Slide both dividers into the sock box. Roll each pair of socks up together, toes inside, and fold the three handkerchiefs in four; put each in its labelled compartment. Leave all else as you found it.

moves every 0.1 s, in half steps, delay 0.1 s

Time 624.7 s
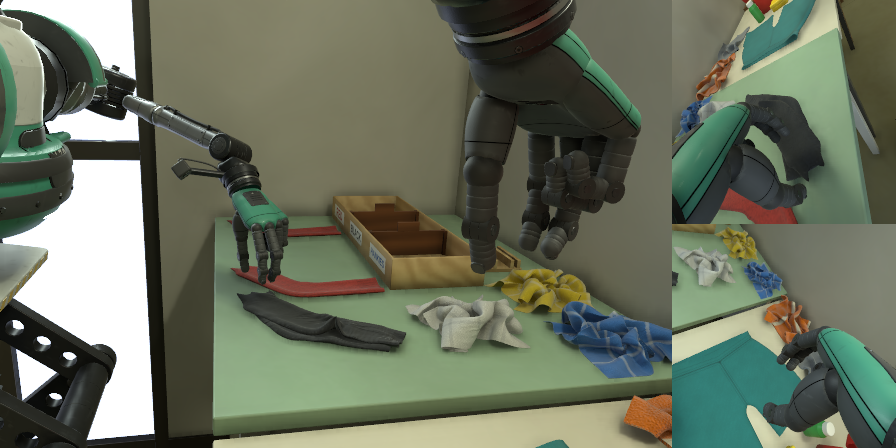C516 R532526335500600500578500562049t515515625i523579626m506579626r490540566l478539559e439490284 L472582466505600493441509581061t515491625i524415625m506415625r490460566l479461560e388514532

L501506498t500496500i500505500m500505500
L500506500t500496500i500505500m500505500
L500504500t500496500i500505500m500505500
L500504500t500496500i500505500m500505500
L498504499t500496500i500506500m500505500
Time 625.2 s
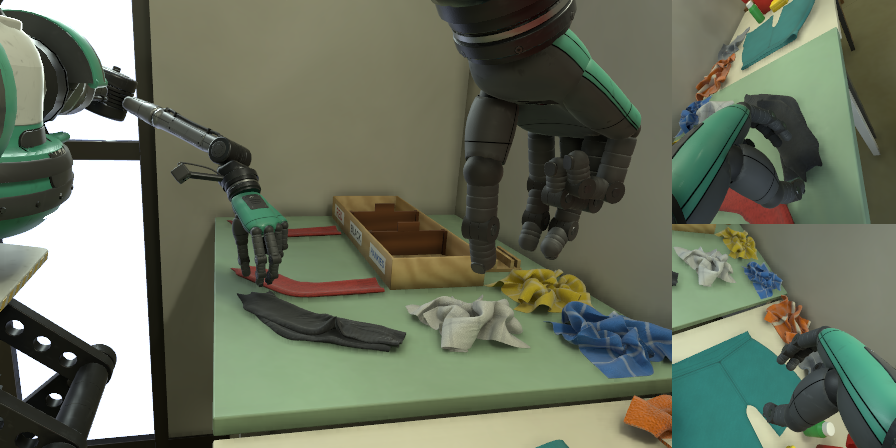C516 R532526335500600500578500562049t515515625i523579626m506579626r490540566l478539559e439490284 L472583466506600492441510580048t515485625i524423626m506423625r490460566l479461560e388514532

L498504499498500499500t500496500i500505500m500505500
L501504498t500496500i500506500m500505500
L500506500t500495500m500504500
Lt500495500m500503500
L500502500t500495500
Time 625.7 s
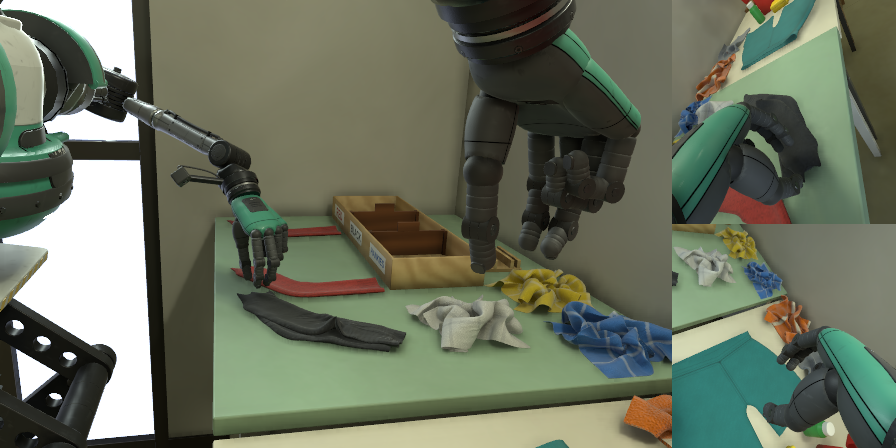C516 R532526335500600500578500562049t515515625i523579626m506579626r490540566l478539559e439490284 L472585466506599491441511580033t515479625i524431626m506431625r490460566l479461560e389514531

Lt500496499i500502499m500503499r500500499l500500499
Lt500498500i500500499m501500500r499500500
Li500499500m500499500r499500500
Lr500500501
L498504499t500501500
L496512499m500499500
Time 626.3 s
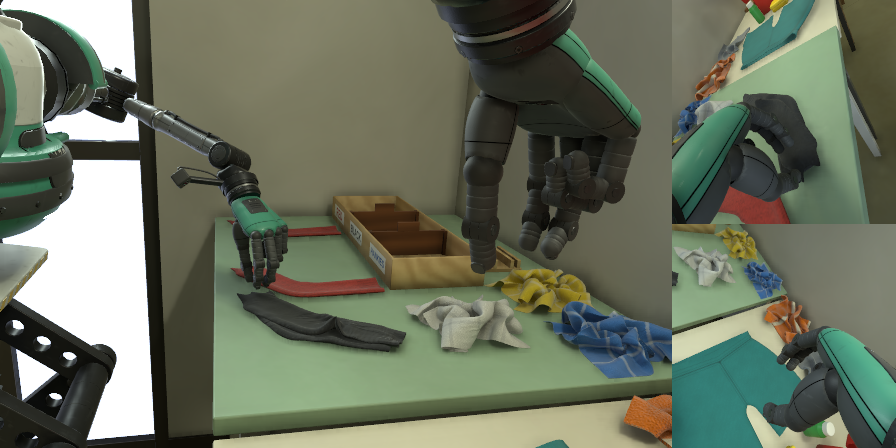C516 R532526335500600500578500562049t515515625i523579626m506579626r490540566l478539559e439490284 L472585466506599491441511580028t515474625i524431625m506432625r490460566l479461559e389515531

L494520501t500502500i500499500m500499500l500500501
L494522501500498500500t500501500
L496520499
L498516499r500500499
L500514500
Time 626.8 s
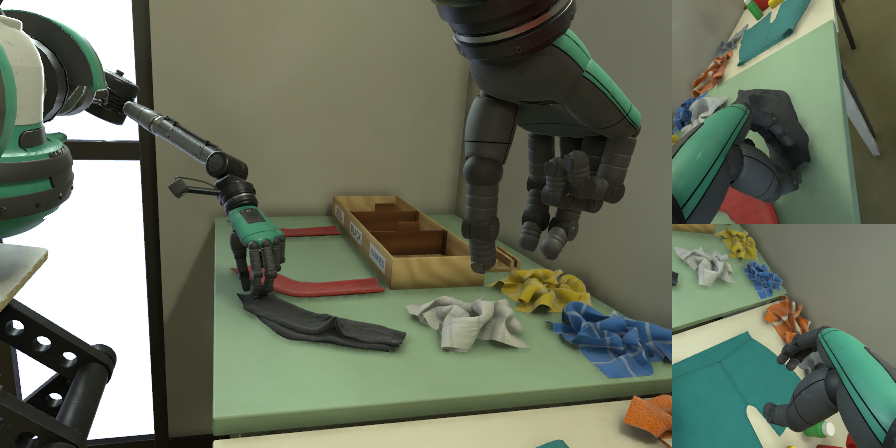C516 R532526335500600500578500562049t515515625i523579626m506579626r490540566l478539559e439490284 L471590465506599491441511580030t515476624i524431625m506431625r490460567l478461560e389515531

L500514500
L500510500
hold
hold
hold
L500502500
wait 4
Lt500501500
hold
hold
Lt500497500i500501500m500501500
